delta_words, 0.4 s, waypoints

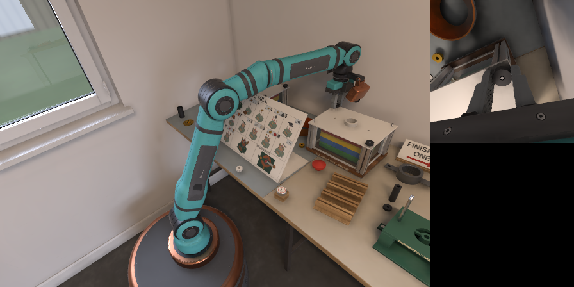R 462 584 946, 0 100 0, 91 0 42, 25. Base. Camera 754, -9 60 79, 99 15 0

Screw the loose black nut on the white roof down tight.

R right 0 cw 22 open 9 B500500500
